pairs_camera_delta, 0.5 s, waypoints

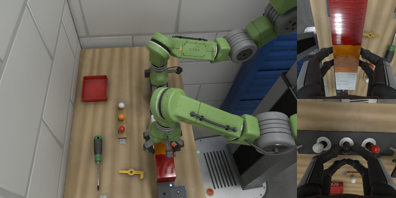R 36 -33 994, -1 56 83, 13 82 -55, 18, tips 18 -16 146, 18 17 147, -18 5 143, -18 -5 143. L 46 154 790, -2 56 83, -100 5 -6, 52, tips 18 34 146, 18 -34 146, -18 -34 146, -18 34 146. Base. Camera 881, 2 -56 -83

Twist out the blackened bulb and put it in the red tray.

R: position x=-1 y=-10 z=-14 rotation rx=-0.1 ry=-0.3 rz=+0.3 grip=-15 thumb thumb_x=+0 thumb_y=+17 thumb_z=-8 index index_x=+0 index_y=-27 index_z=-12 middle middle_x=+0 middle_y=-13 middle_z=-6 ring ring_x=+0 ring_y=+13 ring_z=-6 | L: position x=+0 y=+0 z=+0 rotation rx=-0.1 ry=+0.0 rz=+0.0 grip=-15 thumb thumb_x=+0 thumb_y=-21 thumb_z=-6 index index_x=+0 index_y=+30 index_z=-10 middle middle_x=+0 middle_y=+32 middle_z=-10 ring ring_x=+0 ring_y=-30 ring_z=-10 | base forward=+0 left=+0 turn_left=+0.0
